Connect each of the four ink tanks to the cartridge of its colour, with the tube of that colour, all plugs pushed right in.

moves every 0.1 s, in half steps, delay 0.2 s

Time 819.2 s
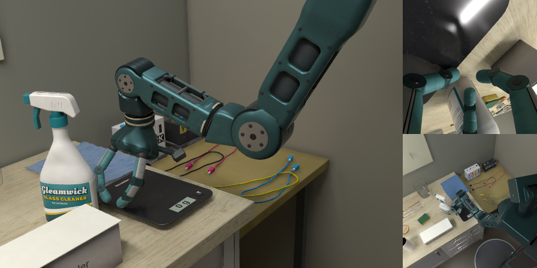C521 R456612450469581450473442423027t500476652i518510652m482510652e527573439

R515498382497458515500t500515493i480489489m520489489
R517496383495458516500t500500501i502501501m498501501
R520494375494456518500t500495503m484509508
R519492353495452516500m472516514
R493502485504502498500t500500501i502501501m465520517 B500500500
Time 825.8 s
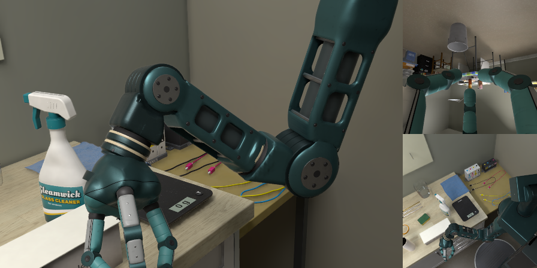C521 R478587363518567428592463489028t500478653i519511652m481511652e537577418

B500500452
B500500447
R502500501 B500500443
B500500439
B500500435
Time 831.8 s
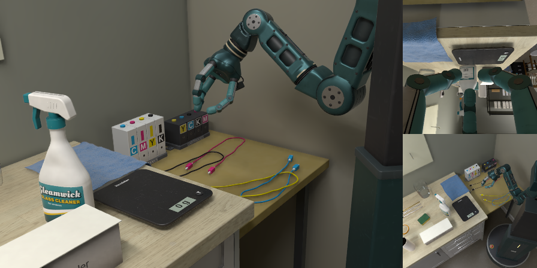C521 R498587527452567443545463419028t500478653i519511652m481511652e577577511

hold
B500500500
R501504498
R499514502e500514500
R500526503e499528502
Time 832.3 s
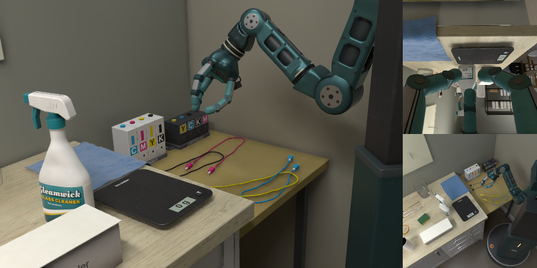C521 R498587527453567443545463419028t500478653i519511652m481511652e577577511

R500534500e499538502
R498542499e501540498
R498550499e502542497
R500550500e504542498
R502544501e501542498
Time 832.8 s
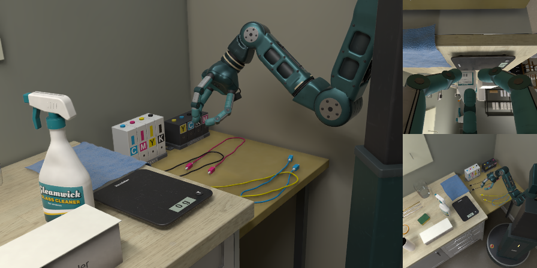C521 R498596527453567443545463419028t500478653i519511652m481511652e577584511

R502540501e500542500
R500540500e500542500
R500540500e500542500
R500542500e500542500
R500540500e499542502
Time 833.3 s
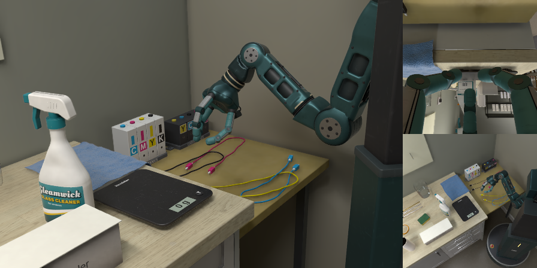C521 R498609527453567443545463419028t500478653i519511652m481511652e578598511

R500540500e499542502
R500542500e500542500
R500542500e500542500
R500540500e500542500
R500538500e499540502
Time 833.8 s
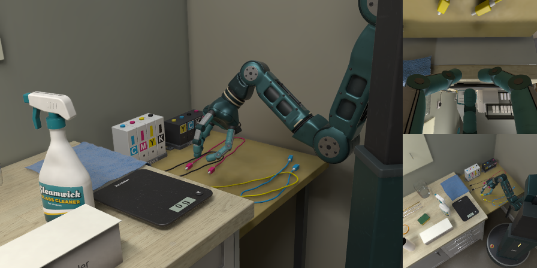C521 R498621527453567443545463419028t500478653i519511652m481511652e578610511

R500540500e500540500
R500542500e500540500
R500540500e500540500
R500532500e496540502
R500520500e494532505
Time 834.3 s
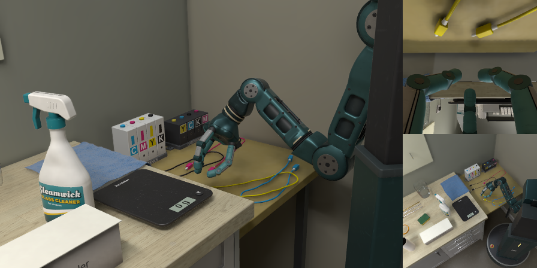C521 R498632527453567443545463419028t500478653i519511652m481511652e578621511

hold
hold
hold
hold
hold
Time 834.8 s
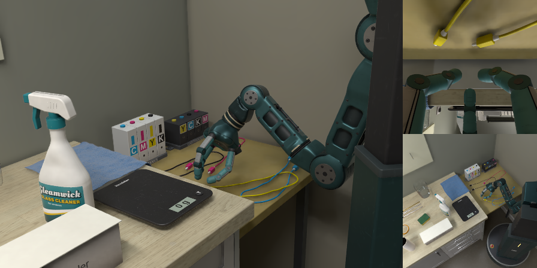C521 R498634527453567443545463419028t500478653i519511652m481511652e577625512

R492500511
R481496523
R465494537500502500500
R453492550500506500500
R438490566500510500500
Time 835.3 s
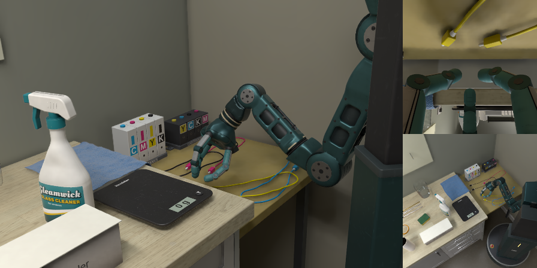C521 R495634530453567443545463419028t500478653i519511652m481511652e575624513

R429490577500514500500
R423494580502514501500
R423498580502514501500
R429502569502514501500
R438506556500512500500
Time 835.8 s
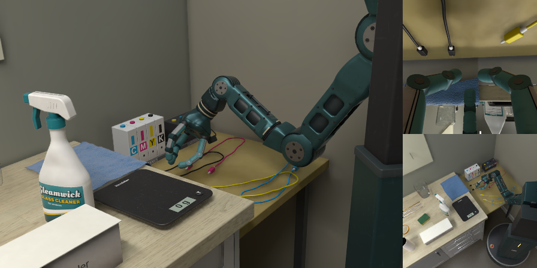C521 R474632551447567448536462415028t500478653i519511652m481511652e558613528

R449512542500510500500
R463516530
R475518517503504500500
R482518507
R490514500
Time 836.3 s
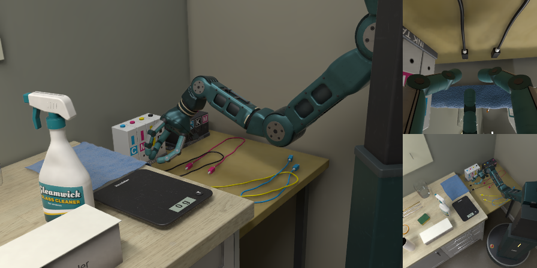C521 R462635562444567451531462413028t500478653i519511652m481511652e551605534

R496508499
hold
R500502500
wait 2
R490506490
R479514482
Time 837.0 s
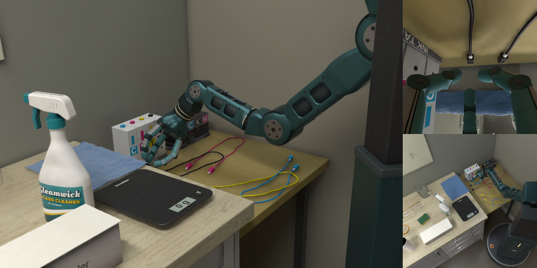C521 R460637562443567452530463412028t500478653i519511652m481511652e549604534

R475526477500498500500
R477534478t500502500i499499500m501499500
R483532485t500504498i496498498m504497498
R492526494t500501500i499499500m501499500
R498520499t500503499i496498499m504498499
